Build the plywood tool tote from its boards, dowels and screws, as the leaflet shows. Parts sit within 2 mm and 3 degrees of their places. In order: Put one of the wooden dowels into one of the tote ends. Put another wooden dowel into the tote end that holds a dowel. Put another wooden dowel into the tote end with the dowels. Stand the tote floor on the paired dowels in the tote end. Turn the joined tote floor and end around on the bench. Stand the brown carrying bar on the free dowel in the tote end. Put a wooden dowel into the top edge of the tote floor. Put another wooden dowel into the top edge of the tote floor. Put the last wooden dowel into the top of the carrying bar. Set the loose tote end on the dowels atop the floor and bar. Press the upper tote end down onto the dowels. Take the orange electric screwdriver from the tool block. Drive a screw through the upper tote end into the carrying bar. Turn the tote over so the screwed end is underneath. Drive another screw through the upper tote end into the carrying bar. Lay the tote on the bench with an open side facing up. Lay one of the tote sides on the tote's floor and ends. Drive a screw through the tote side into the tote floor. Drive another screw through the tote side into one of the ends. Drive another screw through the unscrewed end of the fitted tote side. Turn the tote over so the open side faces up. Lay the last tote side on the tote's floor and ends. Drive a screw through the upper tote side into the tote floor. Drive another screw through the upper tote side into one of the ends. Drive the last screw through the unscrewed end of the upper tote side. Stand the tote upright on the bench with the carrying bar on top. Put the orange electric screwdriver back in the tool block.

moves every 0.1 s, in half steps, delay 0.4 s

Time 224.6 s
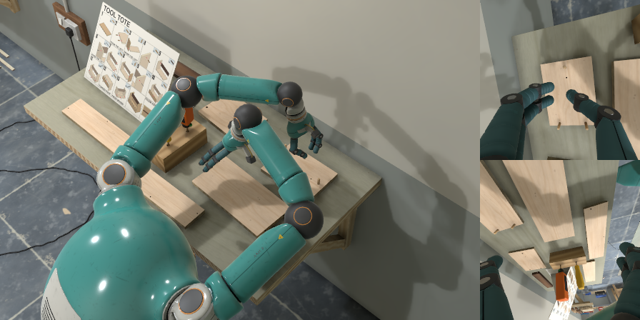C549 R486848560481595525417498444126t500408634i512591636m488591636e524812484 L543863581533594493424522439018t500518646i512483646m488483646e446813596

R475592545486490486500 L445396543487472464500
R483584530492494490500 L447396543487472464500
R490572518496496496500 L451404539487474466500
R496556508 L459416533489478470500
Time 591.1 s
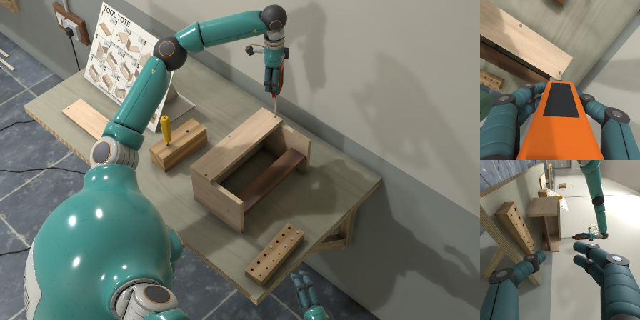C549 R531864459469499595499400499041t500470645i512528647m488528647e500824366 L520825609501600500523500597035t500526645i512474646m488474646e448782594

L500516500
L500528500
L500538502
L502542504t500463482m500529490
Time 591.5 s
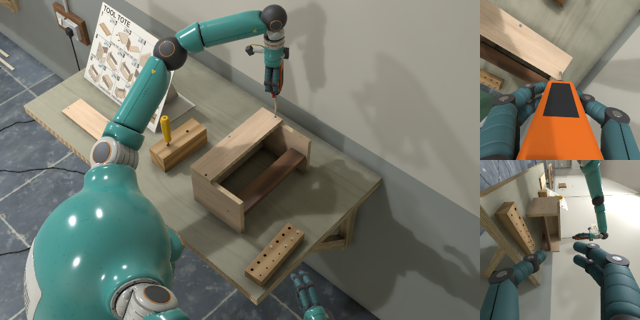C549 R531864459469499595499400499041t500470645i512528647m488528647e500824366 L520825609501600500523500597035t500526645i512474646m488474646e448782594

L502542506
hold
hold
L502538506
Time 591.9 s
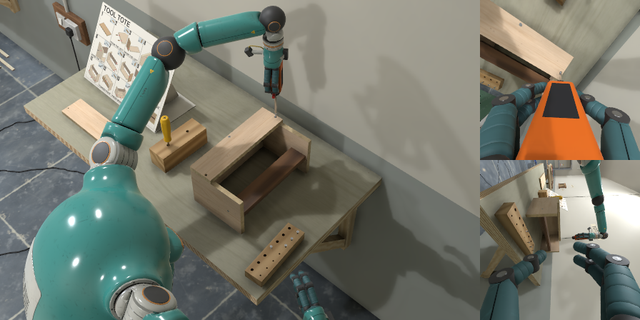C549 R531864459469499595499400499041t500470645i512528647m488528647e500824366 L520825608503600501523499597035t500526645i512474646m488474645e447782594

L502538506496502504500
hold
hold
hold
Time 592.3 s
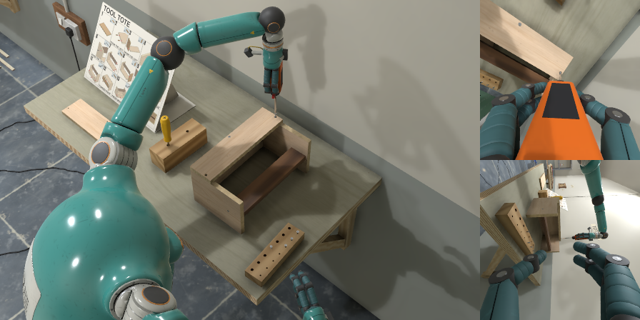C549 R531864459469499595499400499041t500470645i512528647m488528647e500824366 L520826608503600501522498597035t500526644i512474645m488474645e447782594

L504536504
L504536504
L504538504
hold
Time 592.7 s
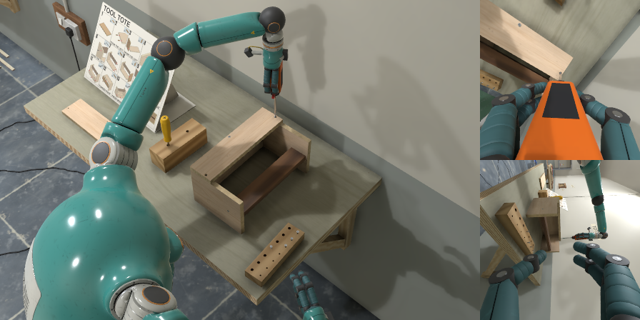C549 R531864459469499595499400499041t500470645i512528647m488528647e500824366 L520826608503600501523499597035t500526644i512474646m488474645e447782595

L502538504
hold
L504538504
L504538504
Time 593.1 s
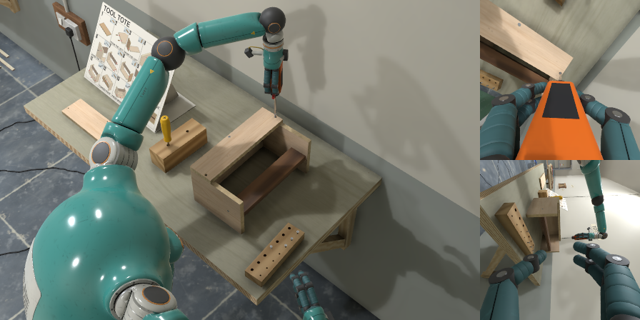C549 R531864459469499595499400499041t500470645i512528647m488528647e500824366 L520826608502600501522499597035t500526644i512474646m488474645e447782595

hold
L502538504
L502540504
hold
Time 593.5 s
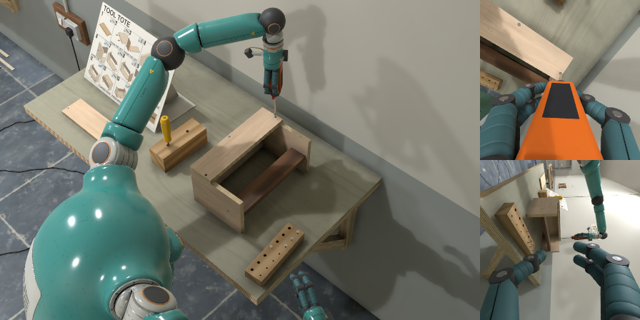C549 R531864459469499595499400499041t500470645i512528647m488528647e500824366 L520827608502600501522499597035t500526644i512474646m488474645e447783595

L504538504
L504538504
L504540504
hold
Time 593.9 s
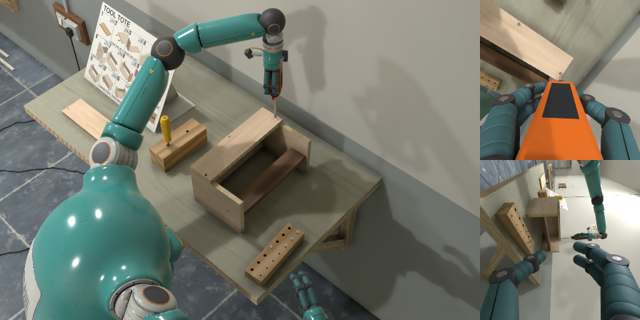C549 R531864459469499595499400499041t500470645i512528647m488528647e500824366 L520827608502600501522498597035t500527644i512474646m488475645e446783595

hold
L504540504
hold
hold
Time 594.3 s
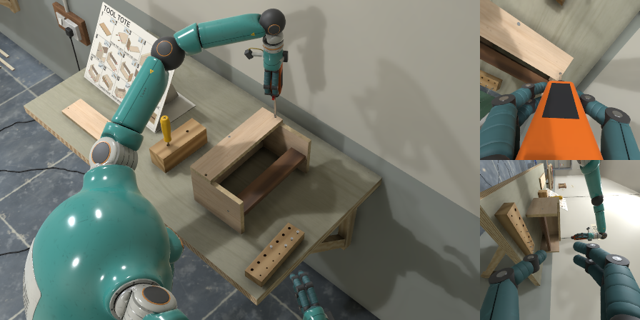C549 R531864459469499595499400499041t500470645i512528647m488528647e500824366 L520828608502600501522498598035t500527644i512474646m488475645e447783595

L504540504
hold
L502540504
hold
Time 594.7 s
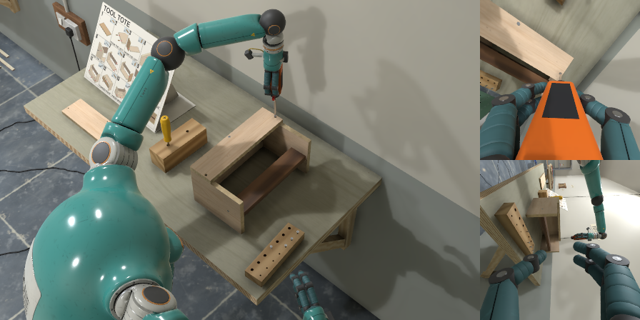C549 R531864459469499595499400499041t500470645i512528647m488528647e500824366 L520828608502600501522498598035t500527644i512474646m488475645e447783595

hold
L504538504
hold
hold
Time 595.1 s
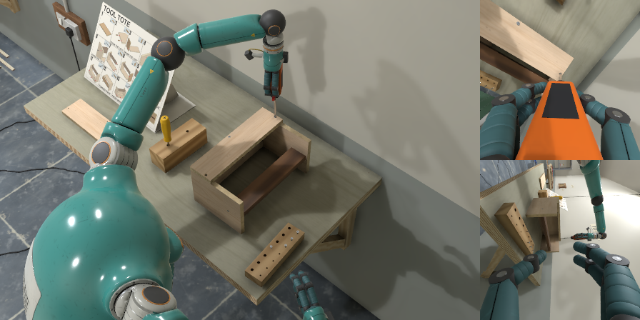C549 R531864459469499595499400499041t500470645i512528647m488528647e500824366 L520828608502600501522498598035t500527644i512474646m488475645e446783595

L504538504
hold
hold
L504538504
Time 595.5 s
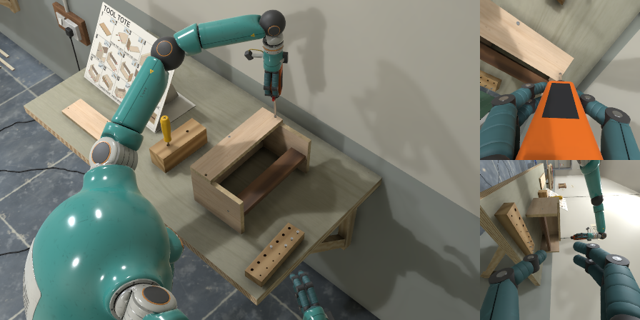C549 R531864459469499595499400499041t500470645i512528647m488528647e500824366 L520829608502600501522499598035t500527644i512474646m488475645e446783595

hold
hold
L502538504
hold
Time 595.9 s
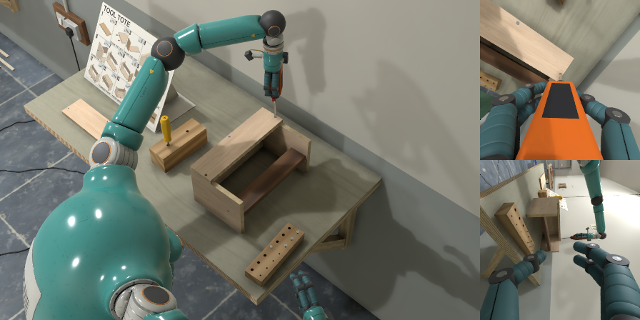C549 R531864459469499595499400499041t500470645i512528647m488528647e500824366 L520829608502600501522499598035t500526644i512474646m488475645e446783595

hold
L504538504
hold
hold
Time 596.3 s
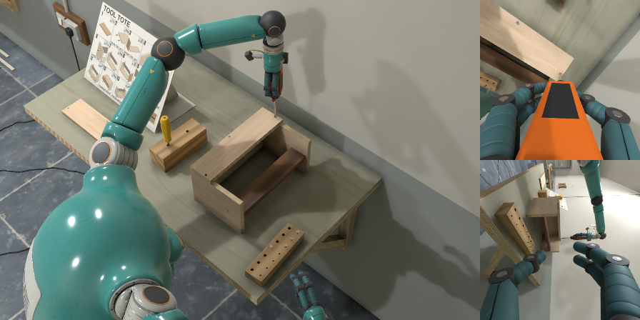C549 R531864459469499595499400499041t500470645i512528647m488528647e500824366 L520829608502600501521499598035t500526644i512474646m488475645e446783596

hold
L502538502
hold
L504538504
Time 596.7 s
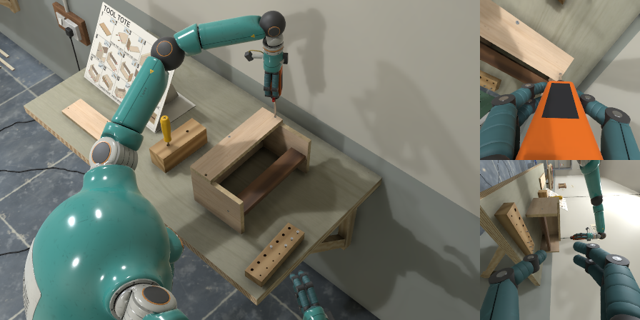C549 R531864459469499595499400499041t500470645i512528647m488528647e500824366 L520830608502600501521499598035t500526644i512474646m488475645e446783596

L504538504
hold
hold
L504532504
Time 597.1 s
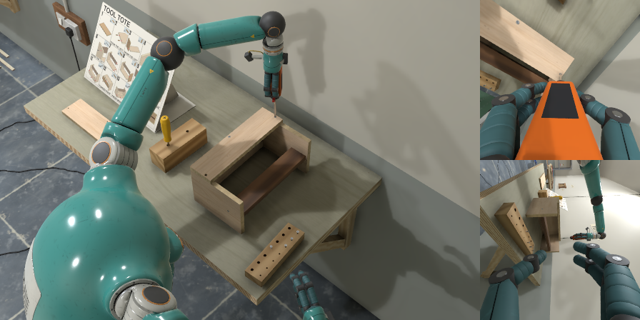C549 R531864459469499595499400499041t500470645i512528647m488528647e500824366 L520830608502600501521499598035t500527644i512474646m488475645e446783596

L504524504
L502508504
L502490502
L502472494498506500500
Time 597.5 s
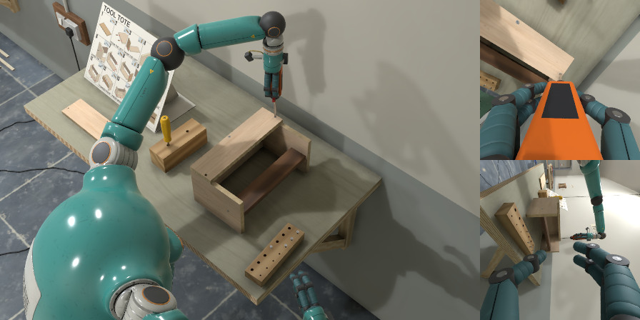C549 R531864459469499595499400499041t500470645i512528647m488528647e500824366 L520830608502600501521499598035t500527644i512474646m488475645e446783596

L504458482500508500500
L505468460500512500500
L509488438500516500500
L514510414500520500500
